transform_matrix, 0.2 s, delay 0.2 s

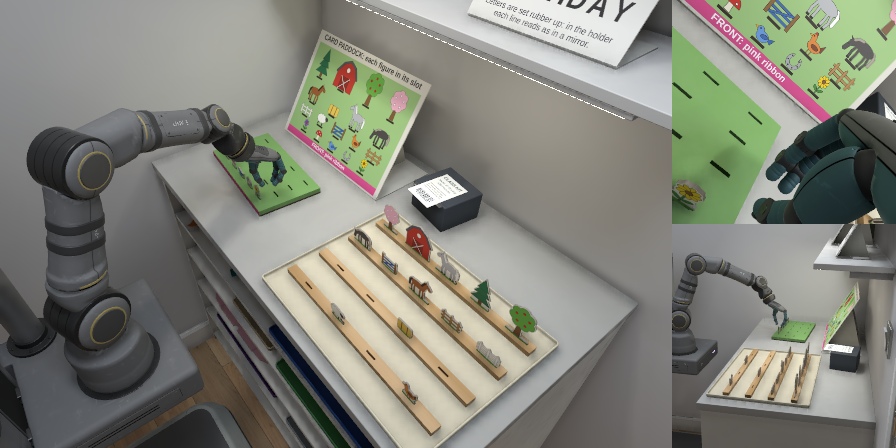R 501 173 87, -1 2 -100, 99 -17 -1, 15, tips 13 25 104, 18 53 106, 3 53 105. Base. Camera 110 -638 769, 43 59 -68, 80 -59 -1
matrix: 0.171 0.985 -0.005 0.501 0.985 -0.171 0.017 0.173 0.016 -0.008 -1.000 0.087; gripper: 0.015; thumb: 0.013 0.025 0.104; index: 0.018 0.053 0.106; middle: 0.003 0.053 0.105
base: 0.000 0.000 0.000

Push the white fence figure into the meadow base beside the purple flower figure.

matrix: 0.141 0.990 0.011 0.526 0.990 -0.141 0.017 0.060 0.018 0.009 -1.000 0.105; index: 0.018 0.054 0.105
